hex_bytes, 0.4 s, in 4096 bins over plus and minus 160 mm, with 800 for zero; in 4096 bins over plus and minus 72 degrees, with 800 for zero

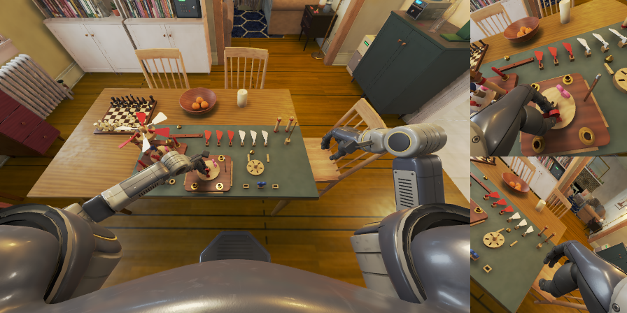R 337 467 312, 0 100 0, -18 0 98, 30, tips 15 24 125, 23 69 125, 7 69 126, -10 41 66, -21 39 59. L -147 682 342, 33 93 -15, 21 -23 -95, 3, tips 15 -36 124, 24 -52 126, 7 -55 125, -10 -43 56, -22 -42 51. Base. Head 0 58. Camera 785, 0 85 53, 100 0 0

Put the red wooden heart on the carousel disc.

800800800800800800AE78008008008008008008008008008008008008008008007CB8108038807EC893FFF800800800800800800800800800800800800800800800800800800800800
